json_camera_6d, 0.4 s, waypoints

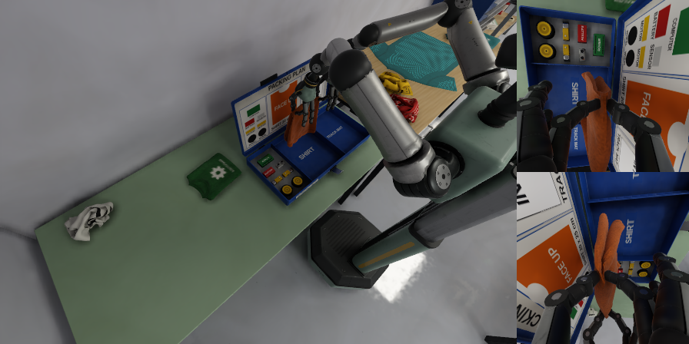R 289 -358 1106, -36 59 72, 62 73 -28, 3, tips 0 -13 145, 23 78 145, 0 8 146, -23 78 146. L 168 -277 1049, -25 51 82, -62 -74 27, 3, tips 0 12 144, 23 -78 145, 0 -9 145, -23 -83 143. Base. Camera 1053, 3 -52 -85
{"right": {"position": [0.289, -0.358, 1.106], "rotation": [0.691, -0.348, 0.633, 0.625, 0.728, -0.281], "gripper": 0.003, "thumb": [0.000, -0.013, 0.145], "index": [0.023, 0.078, 0.145], "middle": [0.000, 0.008, 0.146], "ring": [-0.023, 0.078, 0.146]}, "left": {"position": [0.168, -0.277, 1.049], "rotation": [-0.746, 0.438, -0.502, -0.618, -0.737, 0.274], "gripper": 0.003, "thumb": [0.000, 0.012, 0.144], "index": [0.023, -0.078, 0.145], "middle": [0.000, -0.009, 0.145], "ring": [-0.023, -0.083, 0.143]}, "base": [0.000, 0.000, 0.000]}

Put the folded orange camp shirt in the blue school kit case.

{"right": {"position": [0.259, -0.368, 1.153], "rotation": [0.673, -0.368, 0.641, 0.618, 0.756, -0.214], "gripper": 0.000, "thumb": [0.000, -0.005, 0.142], "index": [0.023, 0.078, 0.145], "middle": [0.000, -0.004, 0.141], "ring": [-0.023, 0.078, 0.146]}, "left": {"position": [0.139, -0.287, 1.097], "rotation": [-0.739, 0.448, -0.503, -0.607, -0.766, 0.210], "gripper": 0.000, "thumb": [0.000, 0.005, 0.141], "index": [0.023, -0.078, 0.145], "middle": [0.000, 0.001, 0.141], "ring": [-0.023, -0.082, 0.144]}, "base": [0.000, 0.000, 0.000]}
